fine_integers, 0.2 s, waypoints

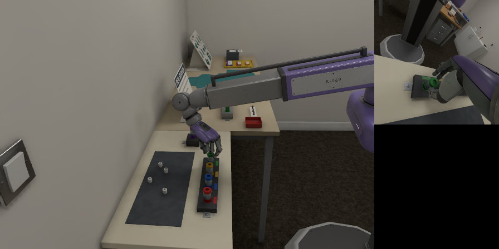R 636 127 67, 1 0 -100, -95 31 -1, 32, tips 15 24 122, 24 71 123, 6 71 123, -9 32 79, -18 32 70. Base. Camera 423 1030 671, 28 -84 -46, -96 -29 -6
63581,12745,6732,-18388,25415,-71,3249,1471,2360,12169,2388,7103,12284,618,7116,12310,-873,3163,7850,-1794,3238,7000,0,0,0

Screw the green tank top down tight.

63572,12710,6700,-18510,25403,-52,3285,1461,2373,12169,2378,7027,12282,615,7105,12232,-916,3104,7761,-1769,3267,7073,10,-11,0
